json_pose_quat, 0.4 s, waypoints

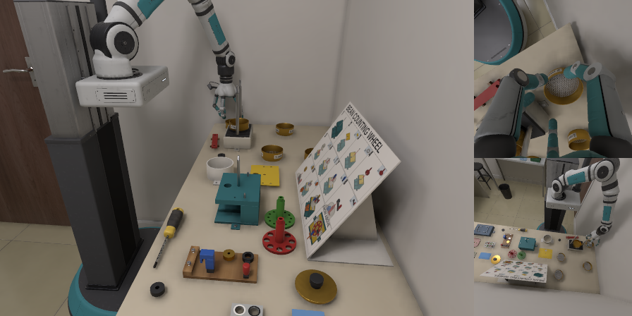R 373 406 77, 0 0 -100, 100 10 0, 111, tips 0 -27 147, 39 -13 147, 48 66 147, -48 66 147, -39 -13 147. Base. Camera 517 -1007 525, -6 90 -44, 100 6 -1
{"arm": {"position": [0.373, 0.406, 0.077], "rotation": [0.000, -0.672, -0.741, 0.001], "gripper": 0.111, "thumb": [0.000, -0.027, 0.147], "index": [0.039, -0.013, 0.147], "middle": [0.048, 0.066, 0.147], "ring": [-0.048, 0.066, 0.147], "little": [-0.039, -0.013, 0.147]}, "base": [0.000, 0.000, 0.000]}

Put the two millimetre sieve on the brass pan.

{"arm": {"position": [0.374, 0.409, 0.030], "rotation": [0.001, -0.672, -0.741, 0.000], "thumb": [0.000, -0.028, 0.146], "index": [0.040, -0.013, 0.146], "little": [-0.040, -0.013, 0.146]}}
